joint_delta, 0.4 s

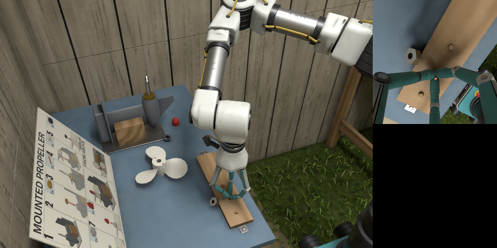R joints 113 50 -121 111 -86 69 58, 464 -181 805, 0 0 -100, -100 0 0, 0, tips 0 -5 199, 6 3 199, -7 4 199. Torso joints 272. Base. Camera 729 330 1583, -21 -72 -66, -95 32 -5

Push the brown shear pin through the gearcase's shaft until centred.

R538558513556466494502500t500507497i490495496m511494495 B500500500
